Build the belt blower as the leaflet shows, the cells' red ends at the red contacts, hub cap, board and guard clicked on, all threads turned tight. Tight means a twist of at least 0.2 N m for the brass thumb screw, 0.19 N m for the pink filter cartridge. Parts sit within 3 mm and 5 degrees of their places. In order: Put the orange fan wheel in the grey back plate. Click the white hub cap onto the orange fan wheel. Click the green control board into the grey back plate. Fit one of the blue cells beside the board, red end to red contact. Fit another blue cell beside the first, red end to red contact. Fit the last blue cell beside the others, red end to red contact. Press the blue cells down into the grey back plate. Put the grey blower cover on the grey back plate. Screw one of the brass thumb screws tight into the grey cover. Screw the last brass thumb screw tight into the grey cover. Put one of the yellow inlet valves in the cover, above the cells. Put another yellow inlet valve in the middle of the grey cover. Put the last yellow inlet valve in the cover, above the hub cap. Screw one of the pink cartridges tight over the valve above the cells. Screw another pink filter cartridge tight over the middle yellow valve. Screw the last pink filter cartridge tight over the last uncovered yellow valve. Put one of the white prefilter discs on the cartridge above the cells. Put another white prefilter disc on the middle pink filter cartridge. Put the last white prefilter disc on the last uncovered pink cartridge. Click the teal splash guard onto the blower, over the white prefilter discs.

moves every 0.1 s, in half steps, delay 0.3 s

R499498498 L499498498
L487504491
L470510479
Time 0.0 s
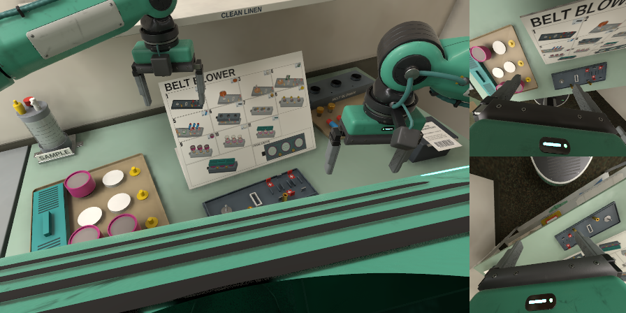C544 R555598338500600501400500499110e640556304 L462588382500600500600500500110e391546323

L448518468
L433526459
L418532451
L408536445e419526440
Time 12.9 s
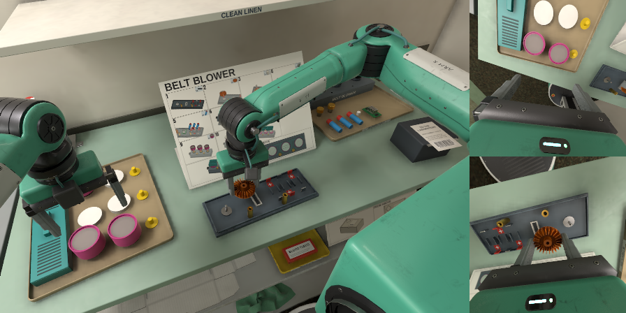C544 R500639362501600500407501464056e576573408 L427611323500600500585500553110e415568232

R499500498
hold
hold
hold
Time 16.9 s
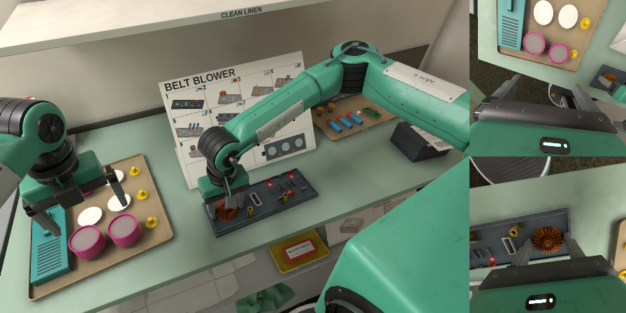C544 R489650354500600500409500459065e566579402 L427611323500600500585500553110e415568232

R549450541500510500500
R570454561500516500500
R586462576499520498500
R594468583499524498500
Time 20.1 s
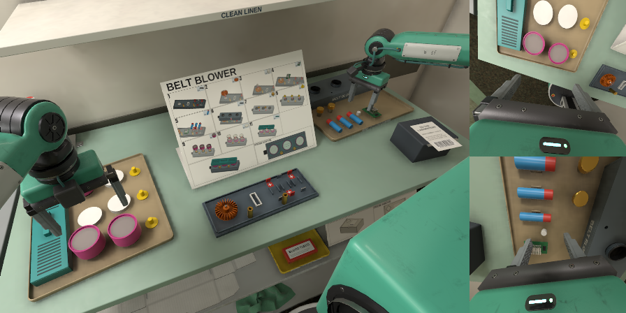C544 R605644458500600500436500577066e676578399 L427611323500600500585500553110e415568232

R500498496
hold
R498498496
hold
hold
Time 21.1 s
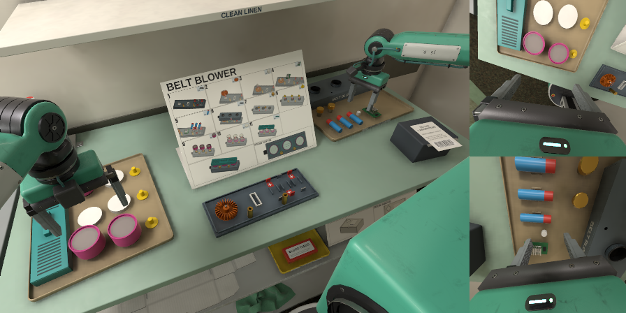C544 R605644458500600500436500577066e676578400 L427611323500600500585500553110e415568232

hold
hold
R504510494500500500508
R504520489
R504528489
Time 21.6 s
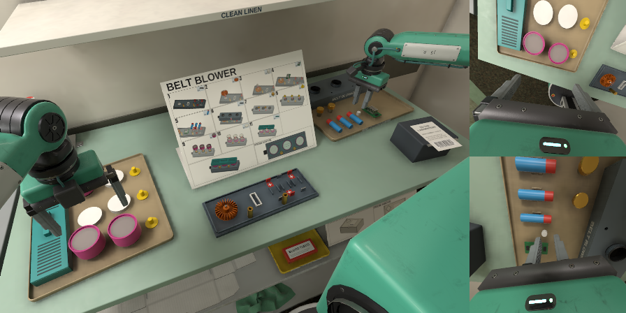C544 R605644458500600500436500577026e676578400 L427611323500600500585500553110e415568232

R503528492
R502526495
R501520497
R500510500
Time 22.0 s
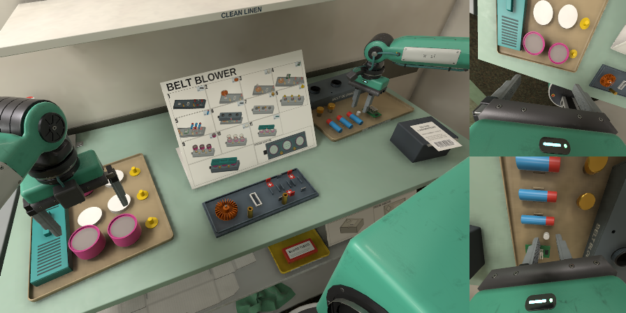C544 R605648456500600500436500577034e677579399 L427611323500600500585500553110e415568232

hold
hold
hold
R501498497500500500466
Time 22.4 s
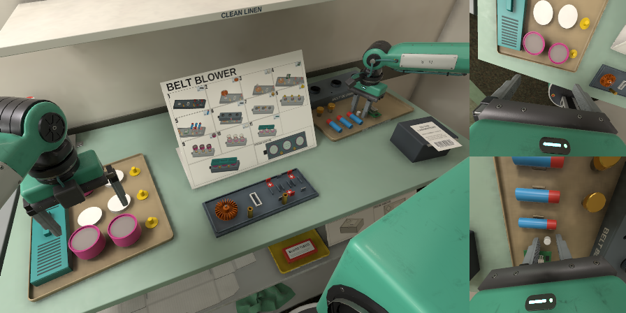C544 R605652456500600500436500577034e677580399 L427611323500600500585500553110e415568232

hold
hold
hold
hold
hold
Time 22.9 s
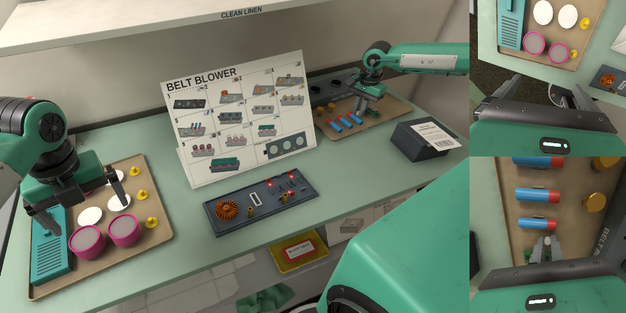C544 R605653456500600500436500577013e677580399 L427611323500600500585500553110e415568232

R498484496
R495460494500498500500e496484502
R479440479500494500500
R456434459500488500500
R430442439500482500500
R412452425500476500500
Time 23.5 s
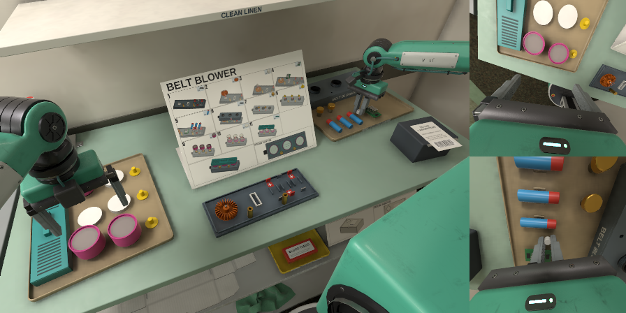C544 R605651456500600500436500577012e677579399 L427611323500600500585500553110e415568232

R403464416500474500500e456486528
R399474409500470500500e444480532
R399480407498468501500
R398484410498466501500
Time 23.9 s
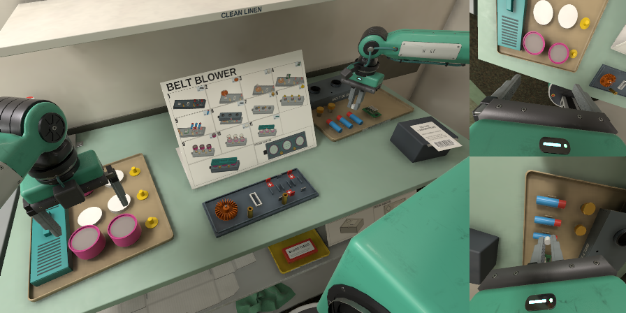C544 R592637444500600500427500568012e674575401 L427611323500600500585500553110e415568232

R399486412498464501500
R399492409498462501500
R399494409499462503500e402488533
R398496410501462502500e392484529
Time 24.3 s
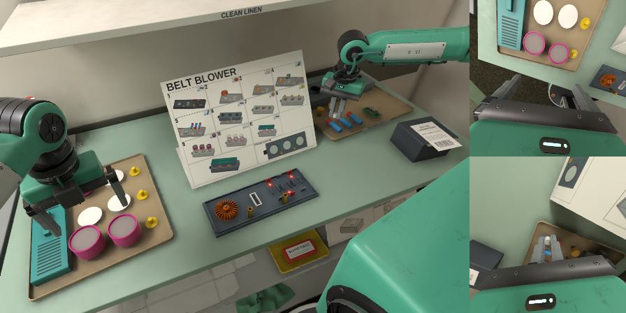C544 R571633426501600500413500550012e661572408 L427611323500600500585500553110e415568232

R398498410501462502500
R400502411498462501500
R400502411498462501500
R400502411498464501500e372498503
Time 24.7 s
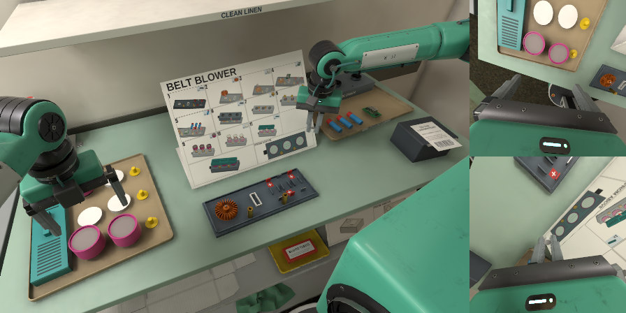C544 R549632407500600500403500524012e641569415 L427611323500600500585500553110e415568232

R399506409501464502500e368498494
R400508411501466502500e370506486
R401512408499468503500e373510478
R403512412498470501500
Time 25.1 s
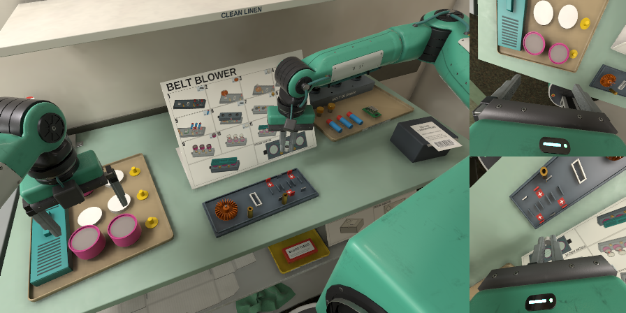C544 R531632390501600500400501500012e615569417 L427611323500600500585500553110e415568232

R405516415500472500500
R411520419501478502500
R427524433499484503500
R447528451499488503500
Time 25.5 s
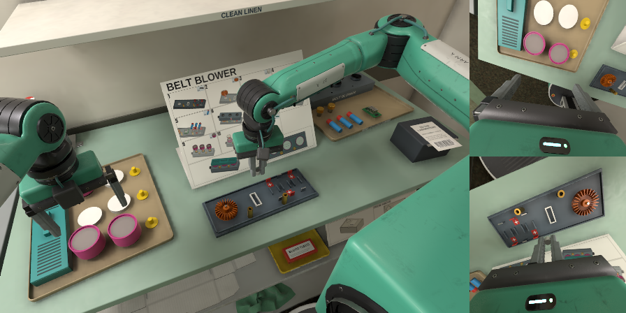C544 R509635372501600500403501476012e587570412 L427611323500600500585500553110e415568232

R467524469501492502500
R487512487
hold
hold
